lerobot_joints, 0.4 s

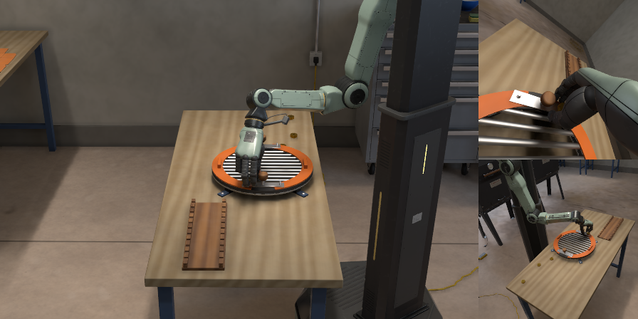R joints -75 8 91 30 -76 -54, 102 506 69, -1 0 -100, -60 80 1, 29, tips 23 35 148, 31 80 150, 9 86 151, -13 49 80. Torso joints 803. Base. Camera -1505 1655 1140, 74 -50 -45, -56 -83 0
{"j1.pos": -74.7, "j2.pos": 7.7, "j3.pos": 91.5, "j4.pos": 29.9, "j5.pos": -76.4, "j6.pos": -53.7, "grip.pos": 25, "thumb_x.pos": 23.3, "thumb_y.pos": 35.0, "thumb_z.pos": 147.9, "index_x.pos": 30.6, "index_y.pos": 80.4, "index_z.pos": 149.9, "middle_x.pos": 9.2, "middle_y.pos": 86.3, "middle_z.pos": 150.9, "ring_x.pos": -13.2, "ring_y.pos": 48.6, "ring_z.pos": 79.7, "t1.pos": 803.1, "forward.pos": 0.0, "left.pos": 0.0, "turn_left.pos": 0.0}

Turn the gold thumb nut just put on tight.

{"j1.pos": -72.3, "j2.pos": 13.1, "j3.pos": 84.4, "j4.pos": 30.6, "j5.pos": -76.1, "j6.pos": -56.4, "grip.pos": 24, "thumb_x.pos": 19.3, "thumb_y.pos": 32.0, "thumb_z.pos": 148.9, "index_x.pos": 30.5, "index_y.pos": 79.9, "index_z.pos": 149.7, "middle_x.pos": 7.1, "middle_y.pos": 75.5, "middle_z.pos": 147.6, "ring_x.pos": -13.2, "ring_y.pos": 48.5, "ring_z.pos": 79.2, "t1.pos": 803.0, "forward.pos": -0.4, "left.pos": 0.0, "turn_left.pos": -0.1}
